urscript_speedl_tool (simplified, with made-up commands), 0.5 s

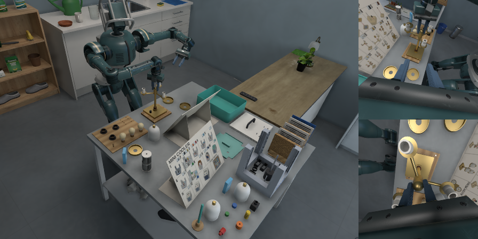R -96 969 1514, -1 100 1, 96 1 -28, 26. L 49 884 1743, -45 57 -69, -84 -1 54, 45. Base. Camera 1193, 5 63 77, 100 -8 0

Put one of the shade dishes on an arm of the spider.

right: speedl(in_tool([-0.003, -0.001, -0.030, -0.01, 0.02, -0.01]), a=5)
right: rq_move(151)
left: speedl(in_tool([-0.103, 0.005, 0.135, 0.01, -0.57, 0.00]), a=5)
left: rq_move(7)
set_base([0.000, 0.000, 0.000])
